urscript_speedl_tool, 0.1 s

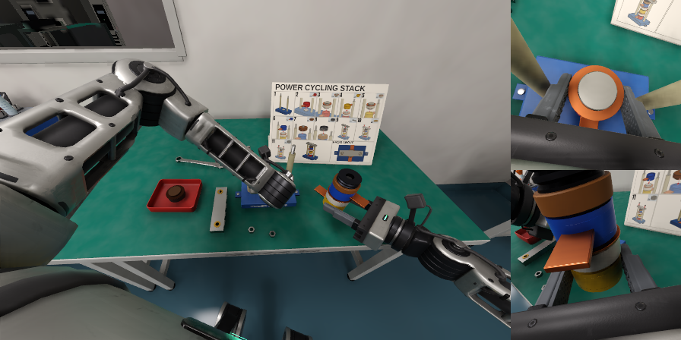R 204 371 249, -69 17 70, 71 0 70, 53. L 41 418 357, -1 70 71, 100 0 1, 58. Base. Head 17 46. Camera 491, 0 72 70, 100 0 0

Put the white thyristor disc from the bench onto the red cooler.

speedl(in_tool([0.000, 0.000, 0.000, 0.00, 0.00, 0.00]), a=5) # right
rq_move(155) # right
speedl(in_tool([-0.011, 0.002, 0.024, 0.00, 0.00, 0.00]), a=5) # left
rq_move(145) # left
set_base([0.000, 0.000, 0.00])
set_head([0.00, 0.00])
